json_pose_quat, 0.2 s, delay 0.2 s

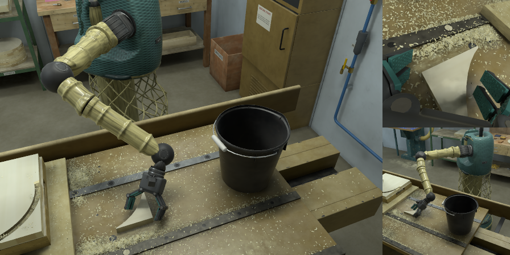R 603 -918 31, 1 -77 -64, -100 -1 0, 112. Camera 1071 -1538 1052, -32 71 -63, 91 40 0
{"arm": {"position": [0.603, -0.918, 0.031], "rotation": [0.298, 0.643, -0.637, 0.302], "gripper": 0.112}}

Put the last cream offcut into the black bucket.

{"arm": {"position": [0.603, -0.919, 0.030], "rotation": [0.297, 0.643, -0.637, 0.302], "gripper": 0.072}}
